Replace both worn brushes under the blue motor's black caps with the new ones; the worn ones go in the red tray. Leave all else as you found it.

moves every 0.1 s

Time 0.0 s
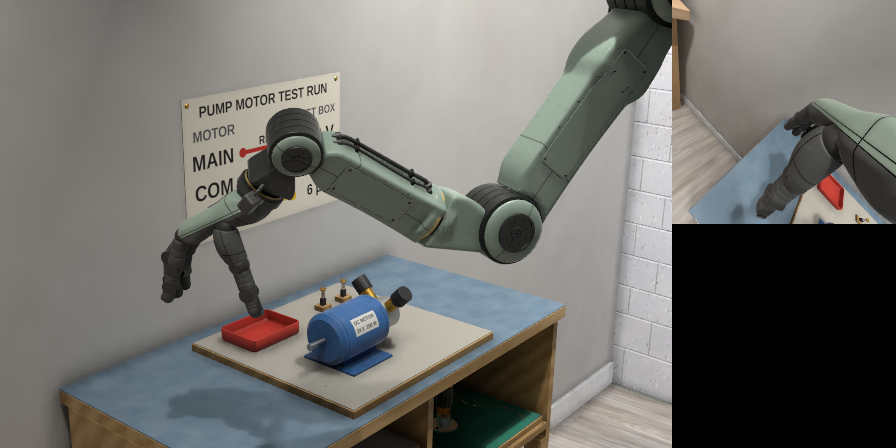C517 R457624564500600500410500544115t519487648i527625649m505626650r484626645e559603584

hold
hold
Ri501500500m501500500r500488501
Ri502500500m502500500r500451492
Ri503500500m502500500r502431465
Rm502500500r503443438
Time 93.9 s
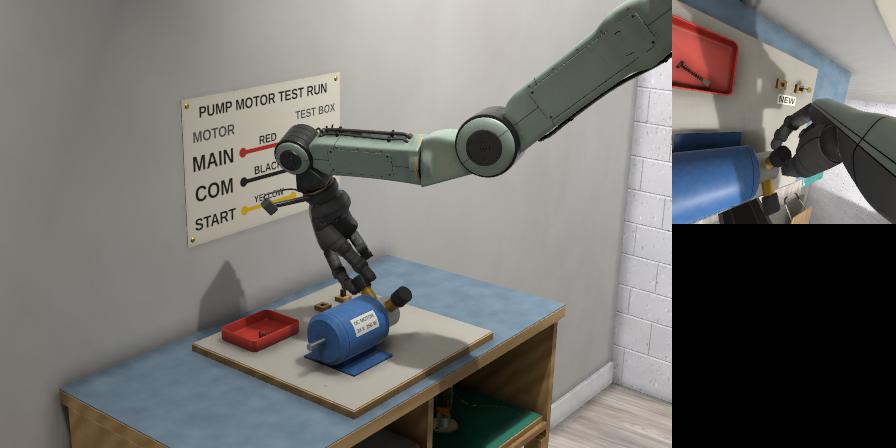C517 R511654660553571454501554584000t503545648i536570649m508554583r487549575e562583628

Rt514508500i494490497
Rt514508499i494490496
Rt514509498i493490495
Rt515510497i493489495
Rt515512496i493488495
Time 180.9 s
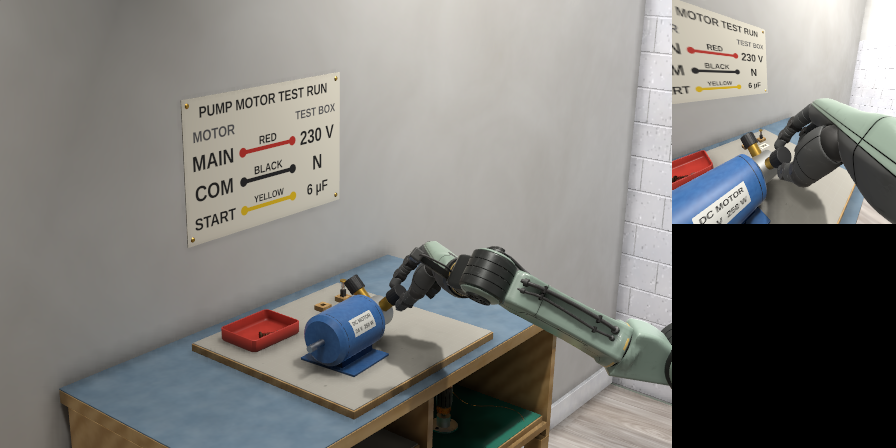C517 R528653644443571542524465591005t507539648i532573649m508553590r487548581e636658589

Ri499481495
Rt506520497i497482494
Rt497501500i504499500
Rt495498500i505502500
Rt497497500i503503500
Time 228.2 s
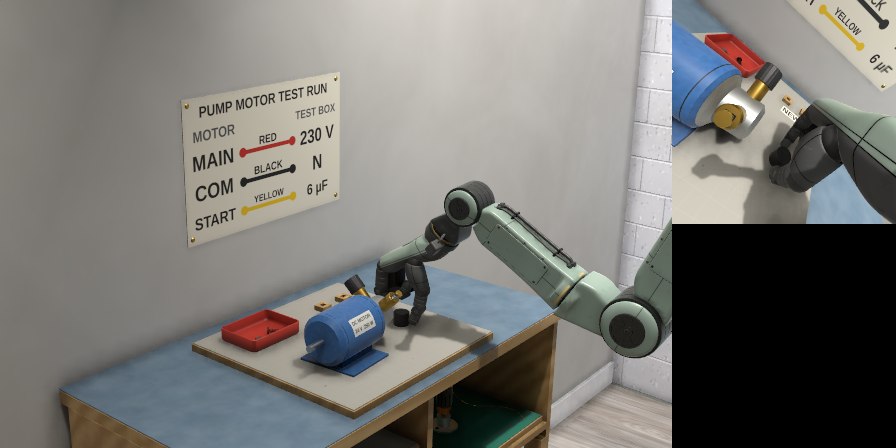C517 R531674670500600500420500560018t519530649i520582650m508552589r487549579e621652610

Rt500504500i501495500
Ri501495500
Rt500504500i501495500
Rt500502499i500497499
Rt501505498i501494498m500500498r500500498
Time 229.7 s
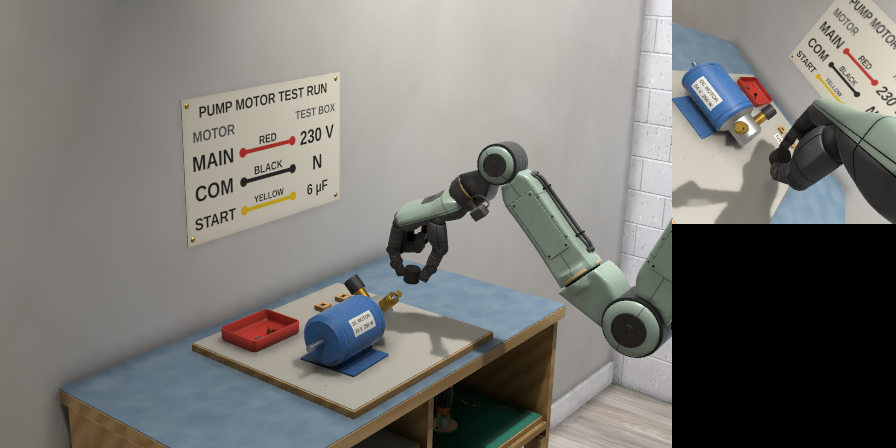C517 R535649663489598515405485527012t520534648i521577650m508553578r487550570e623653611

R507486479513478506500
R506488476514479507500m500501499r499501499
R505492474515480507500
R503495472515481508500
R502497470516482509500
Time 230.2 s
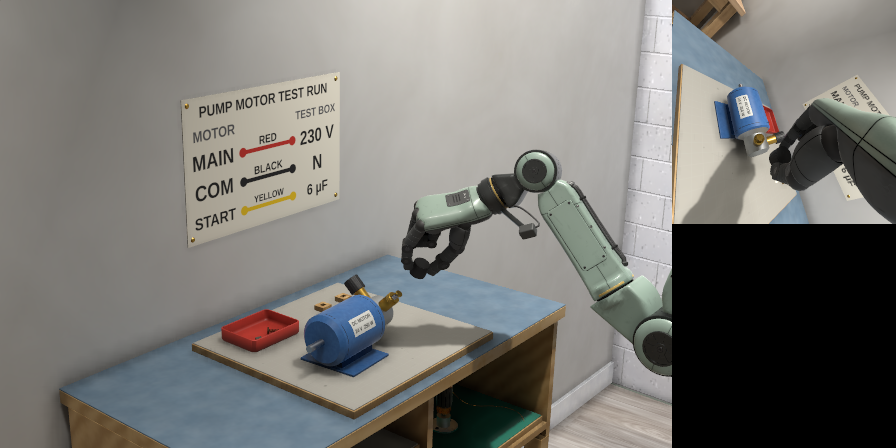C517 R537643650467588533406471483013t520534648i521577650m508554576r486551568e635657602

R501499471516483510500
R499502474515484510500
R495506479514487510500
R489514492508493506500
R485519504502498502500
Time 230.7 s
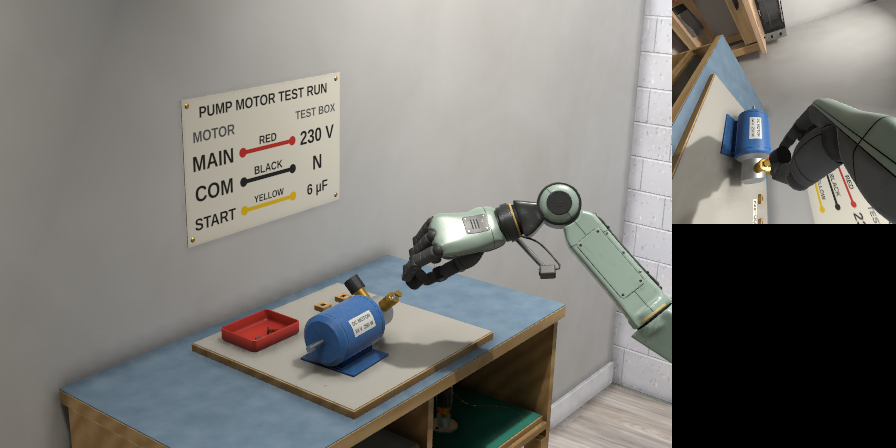C517 R535645639444571543419465452013t520534648i521577650m508555576r486551568e648660591

R489512506
R497504503
R501500500
hold
R499501500
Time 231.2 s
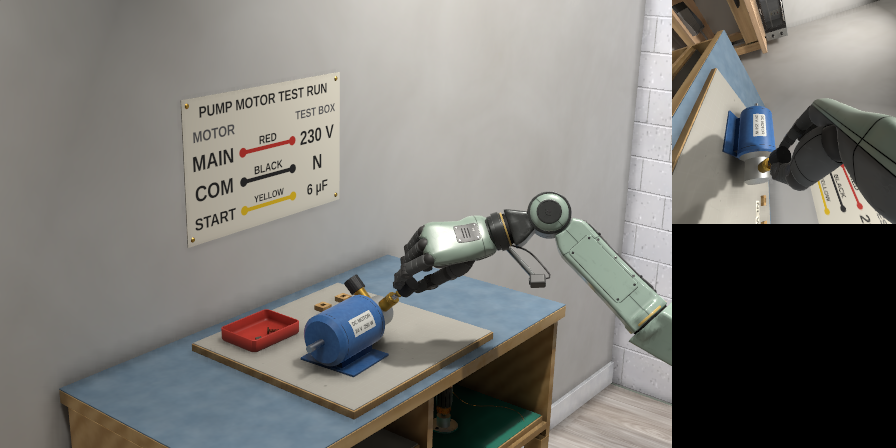C517 R532648640443571542420464452013t520534648i521577650m508555576r486551568e647660592

R495506504500499500500
R491509506
R492509506
R494507504
R496505504
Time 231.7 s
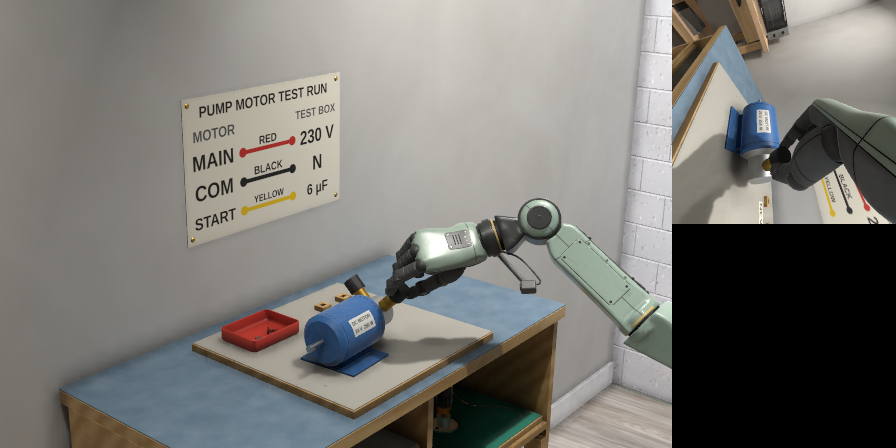C517 R528652643443571542420464452013t520534648i521577650m508555576r486551568e646659593

R497504503
R498503502
hold
hold
R499500500493509505500t500511498i501491498
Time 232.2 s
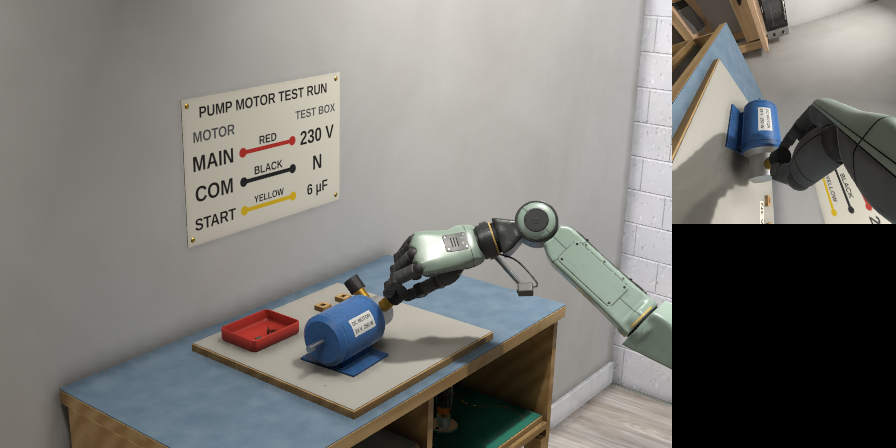C517 R528653644443571542420464452013t520534648i521576649m508555576r486551568e645659593

R499501500486518511500t501514497i502488497
R500501500484521513500t501514496
R500501501486519512500
R499501501488515510500i502487496
R499501500490513508500
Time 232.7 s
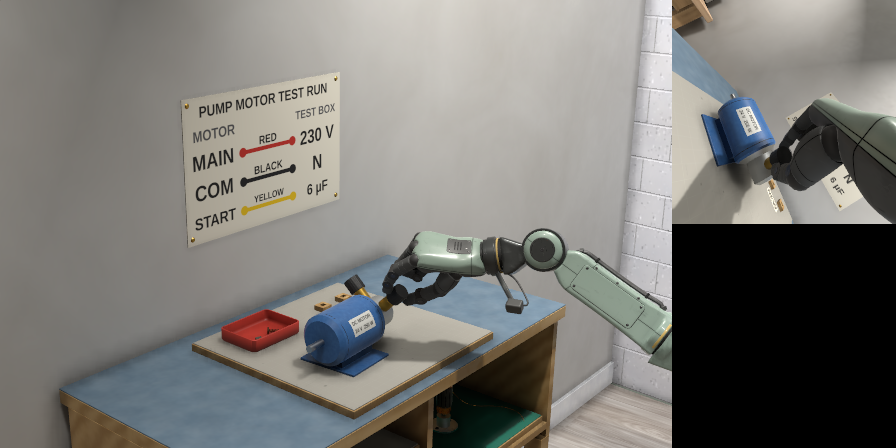C517 R528653644443571542420441491012t519534648i521576649m508554576r486551568e655660587

R499501500491512507500
R500501500491512507500
R500501500491512507500
R499501500491512507500
R500501500491512507500t503514497i501488497
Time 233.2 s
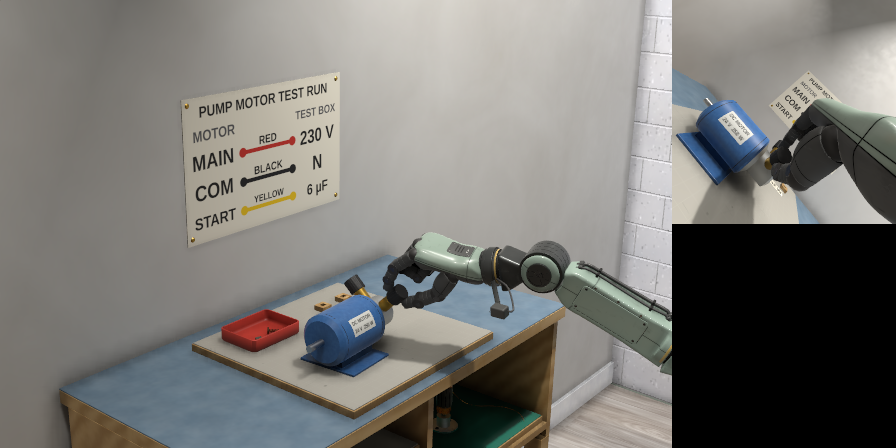C517 R528653644443571542430432520012t518534648i521576649m508554576r486551568e658660585

R500501500491512508500
R499501500491512507500
R499501500491512507500
R499501501490512507500
R499501501489513508500
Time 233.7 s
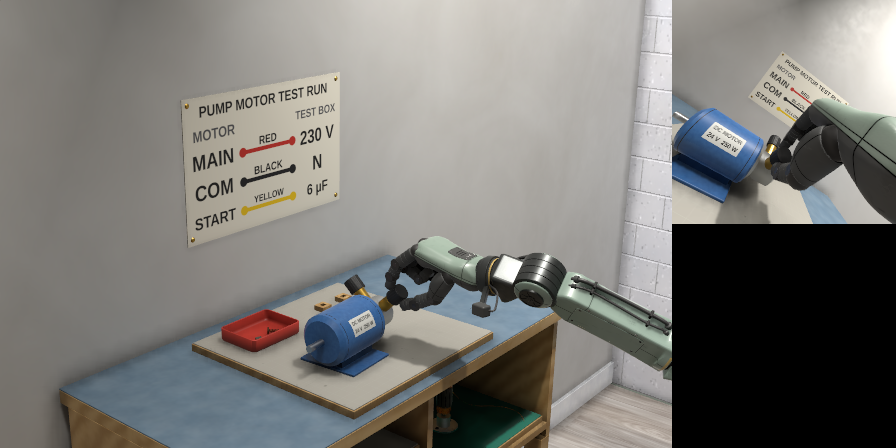C517 R528653644443571542447429546012t519535648i521577650m508554576r486551568e658660586

R499501501488515509500
R499501500487517509500
R499501500487517510500
R499501501485519511500
R499501501481523513500
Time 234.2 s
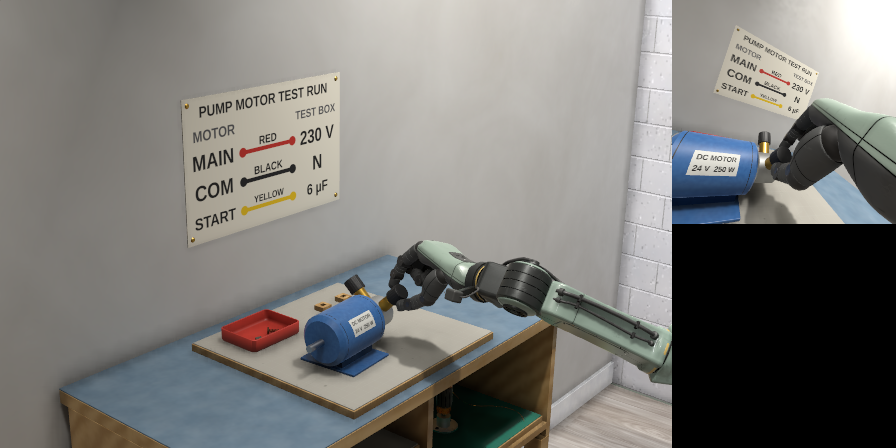C517 R528653644443570542479437575012t519534648i521577650m508554576r486551568e652660588

R499501500478527516500
R499502500476530517500
R499502500474532518500
R499502500473534519500
R499502500471535520500
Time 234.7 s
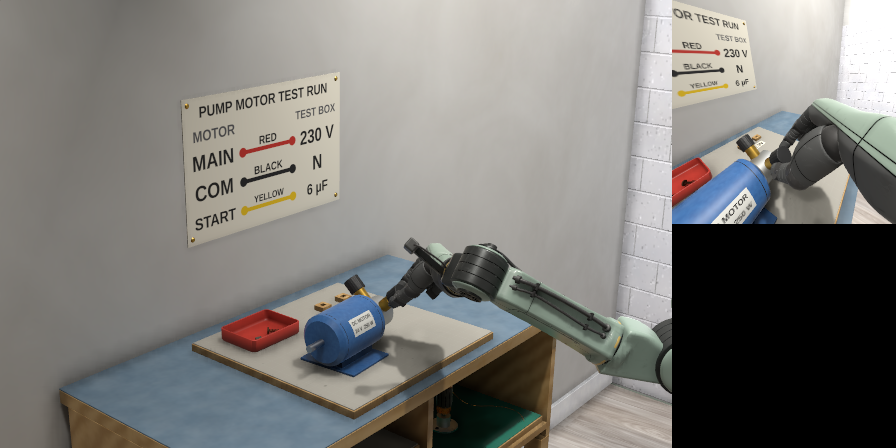C517 R528653644442570543536474590012t519534648i521577650m508554576r486551568e630657589

R499501500477528516500
R499501500488514507500
Rt504514496
hold
hold
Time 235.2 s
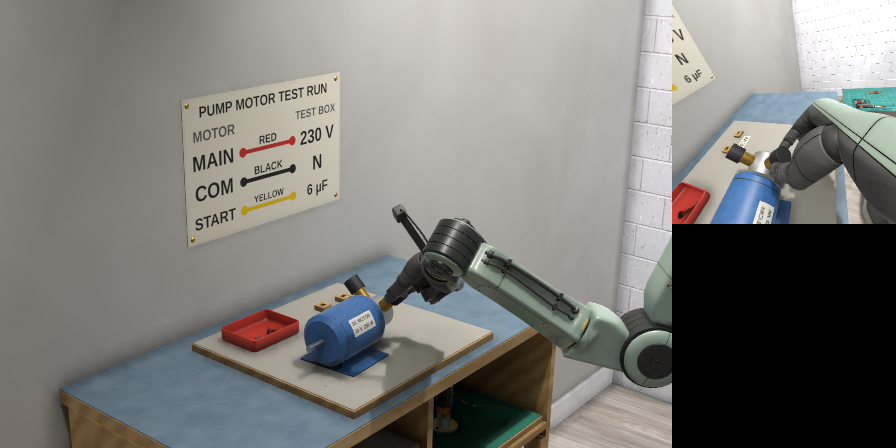C517 R528654644443570543565506576012t521535648i521577650m508554576r486551568e619654590

Rt500508498i501492498m500500501r500500501
Rt499496500i500504500m500500503r500499502
Rt497495500i502504500r500499503
Rt491497500i508502500m500500503r500499503
Rt485503500i514497500m500500503r500500503
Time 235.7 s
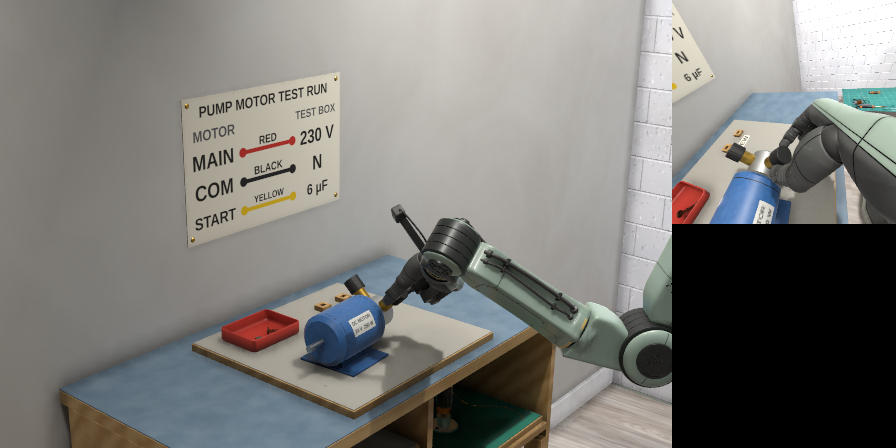C517 R528654644443571543564506576018t517530648i524580650m508554579r486550571e619654590

Rt484508500i515493500
Rt489509500i510492500m500500502r500500502
Rt499511500i501490499
Rt508514499i494487497m500500501
Rt513515498i492485495m500500501r500500501
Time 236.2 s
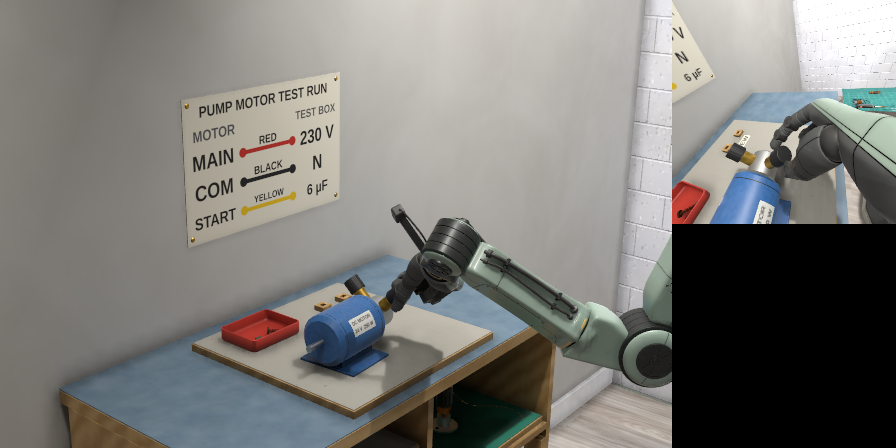C517 R528654644443571543564506576000t503543648i537569650m508554582r486550573e619654590

Rt514509499i494489496
Ri494489496m500500501
Rt514508498i493489495
Rt514510497i493489495
Rt514511496i492488494
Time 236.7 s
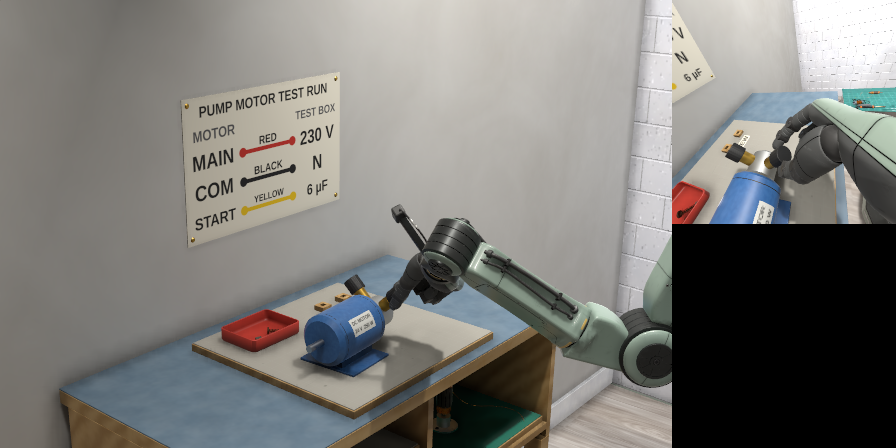C517 R528654644443571543564506576005t508539649i533572650m508554583r486550574e619654590

Rt515513496i493487495
Rt514514496i494486495m500500501r500500501
Rt513516495i496485495
Ri497484495
Rt504499499i497501499
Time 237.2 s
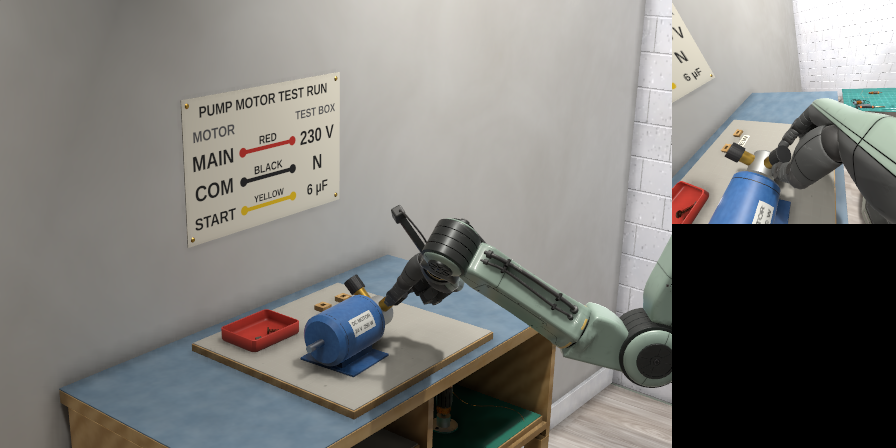C517 R528654644444571543565506576011t517535649i523576650m508554584r486550575e619654590

Rt501496500i499504500
Rt500496500i501504500
Rt495498500i505502500
Rt488501500i511498500
Rt483506500i515494500
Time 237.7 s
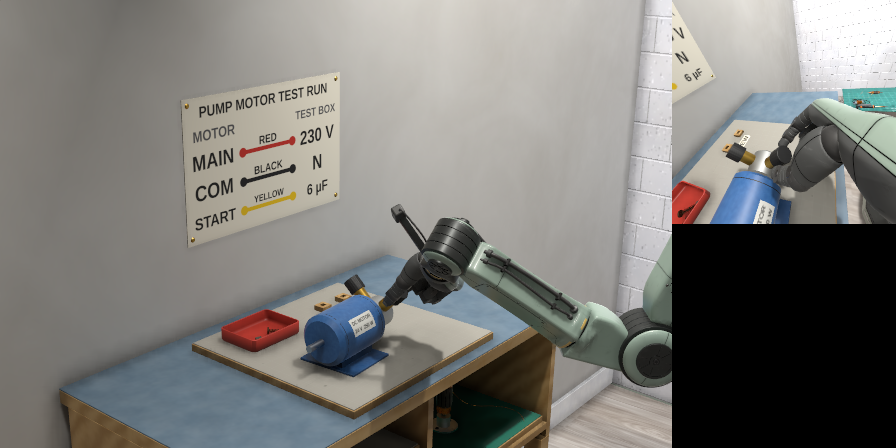C517 R528654644443571543564506576017t514531649i527580650m508554584r486550575e619654590

Rt486509500i513492500
Rt495510499i505491499
Rt506513499i497488497
Rt512515498i492485495
Rt514509500i493488497
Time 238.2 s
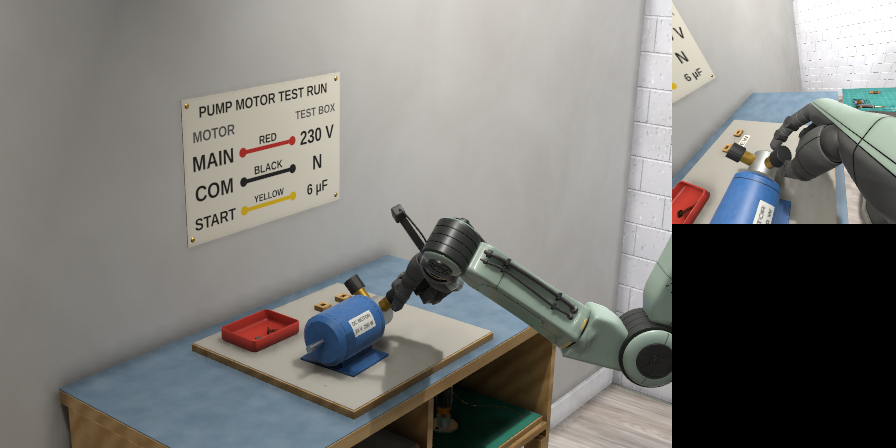C517 R528654644443571543564506576000t504543648i537569649m508554584r486550575e619654590

Rt513508499
Rt514509499i494489496
Rt513510497i493488494
Rt513511496i492488494
Rt514512496i492488494
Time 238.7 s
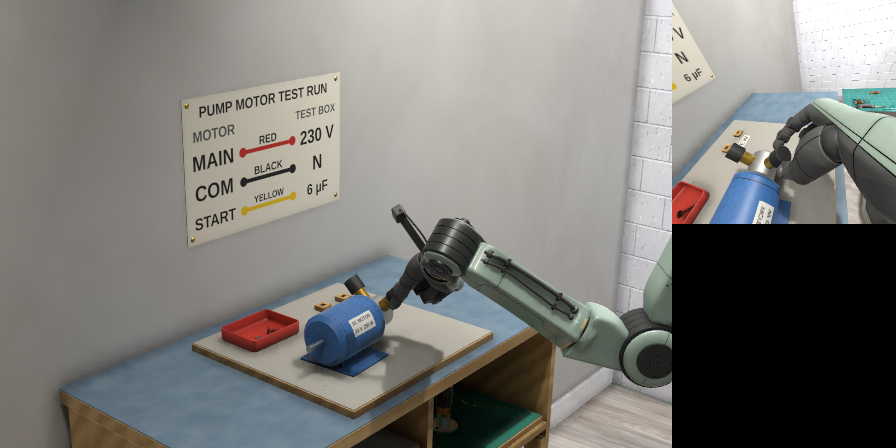C517 R528654644443571543565506576007t509538649i531573650m508554584r486550575e619654590

Rt514514496i493487495
Rt513515495i495486495
Rt511517495
Rt504500499i497500499
Rt502497500i499503500
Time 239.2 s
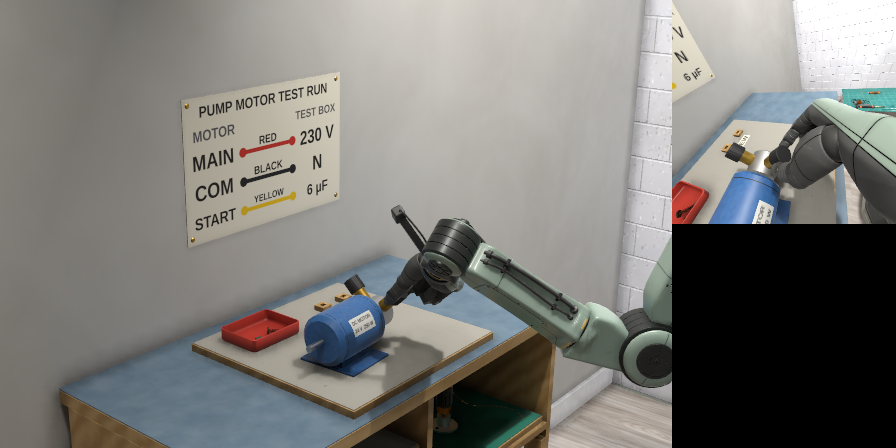C517 R528654644444571543565506576012t519534649i521577650m508554584r486550575e619654590

Rt501495500i500504500
Rt498497500i503503500
Rt491500500i509500500
Rt485505500i514495500
Rt484509500i514492500
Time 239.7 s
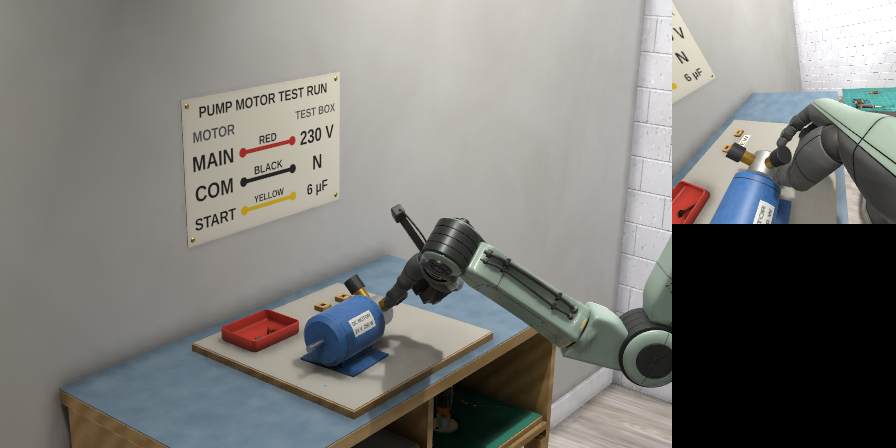C517 R528654644443571543564506576016t510532649i531579650m508554584r486550575e619654590

Rt491509499i508491499
Rt501511499i500490498
Rt510514498i494486496
Rt512514498i492485495
Rt513509500i493489497
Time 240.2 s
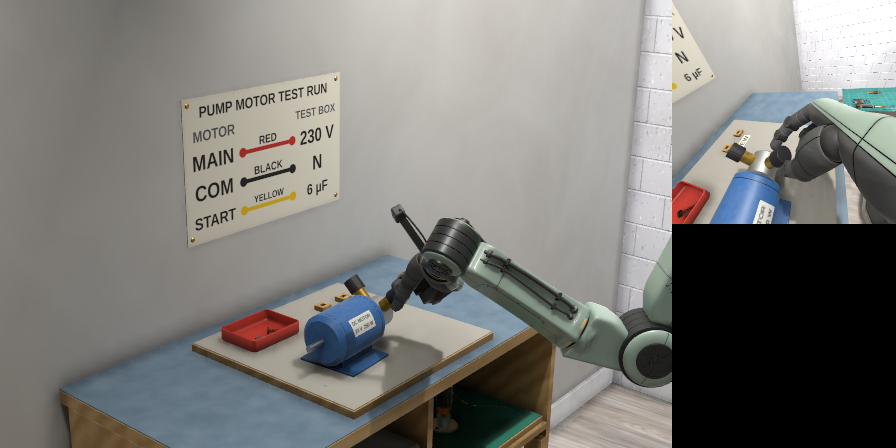C517 R528654644443571543564506576000t504543648i537569649m508554584r486550575e619654590

Rt514508499i493489496
Rt514509498i493489495
Rt514511497i493488495
Rt514512496i493488495
Rt514514496i493487495
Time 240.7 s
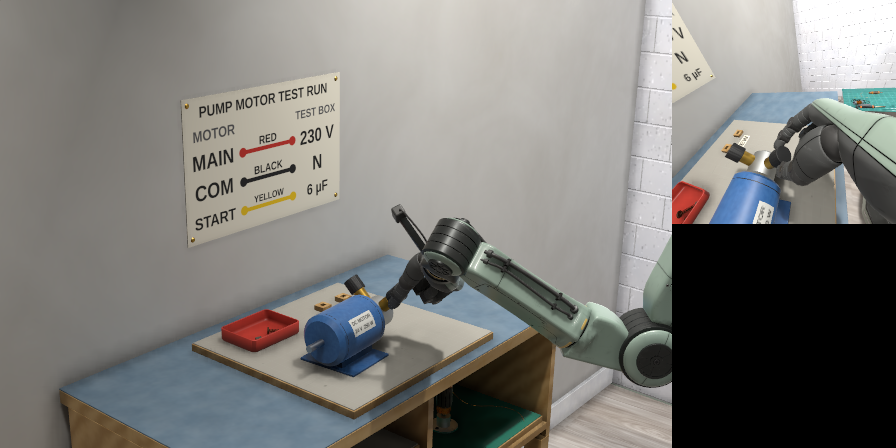C517 R528654644443571543565506576008t511537649i530574650m508554584r486550575e619654590

Rt513515495i494486494
Rt512516495i496485495
Ri498484495
Rt502498500i498502500
Rt500495499i499505499
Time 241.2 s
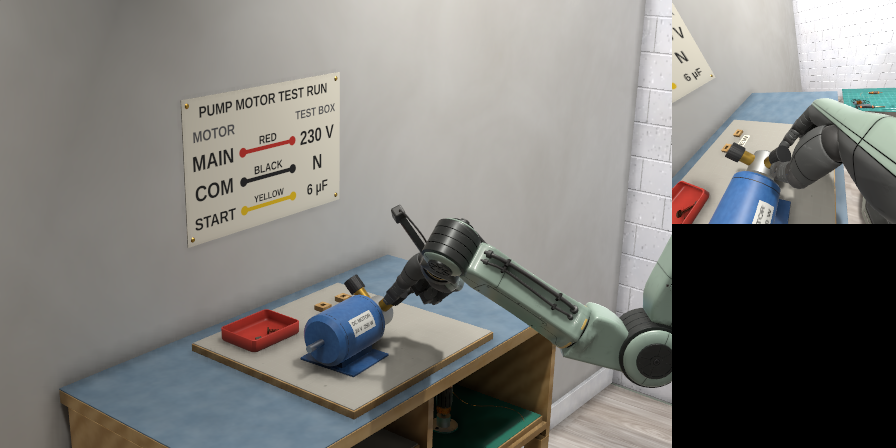C517 R528654644443571543565506576013t520534649i521577650m508554584r486550575e619654590

Rt499496499i501504499
Rt493498500i506502500
Rt487503500i513497500
Rt483508500i515493500
Rt488509500i512491500
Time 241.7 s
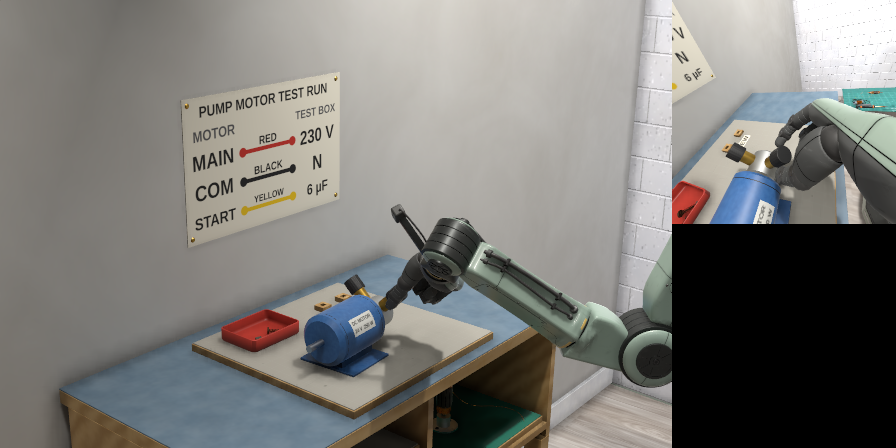C517 R528654644443571543564506576013t506534649i534577650m508554584r486550575e619654590

Rt497510500i503491500
Rt507513499i495487497
Rt512515498i492485495
Rt514509499i493488496
R500500500
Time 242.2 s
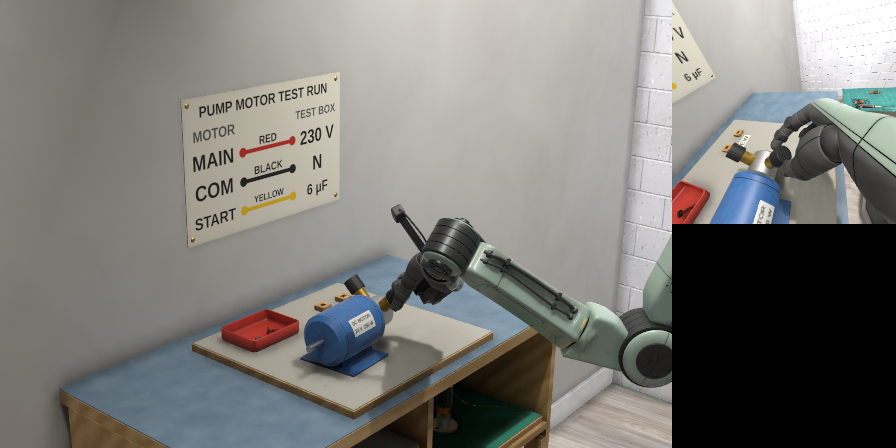C517 R528654644443571543565506576001t505542649i536570650m508554584r486550575e619654590

Rt513509498i493489495
Rt514510497i493488495
Rt514511497i492488495
Rt515513496i493487495
Rt514514495i493486494
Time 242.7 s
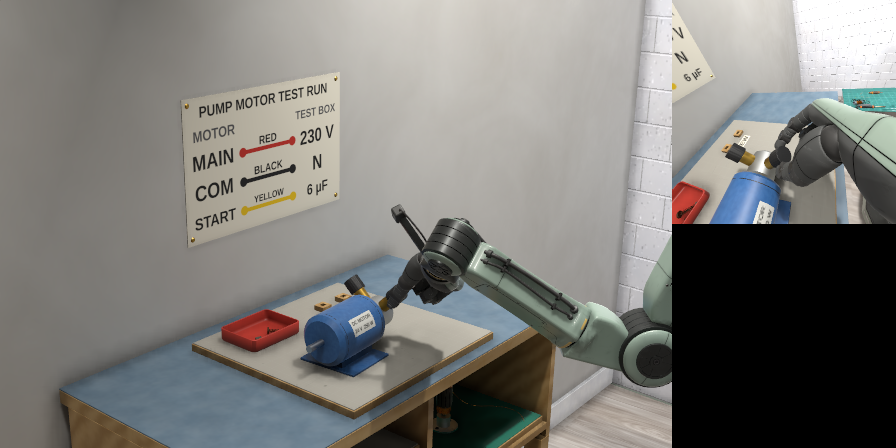C517 R528654644443571543565506576009t512536649i528575650m508554584r486550575e619654590

Rt512516495
Rt510517495i497485495
Rt503499500i498501500
Rt501496500i499504500
Rt500495500i500504500
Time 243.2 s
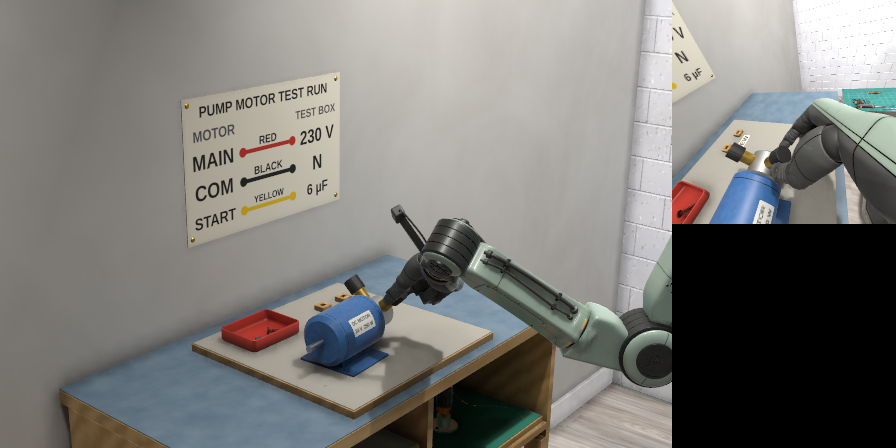C517 R528654644443571543564506576015t519533649i521579650m508554584r486550575e619654590

Rt496497499i503502499
Rt489501500i510499500
Rt484506500i515495500
Rt485509500i514492500
Rt493510499i507491499
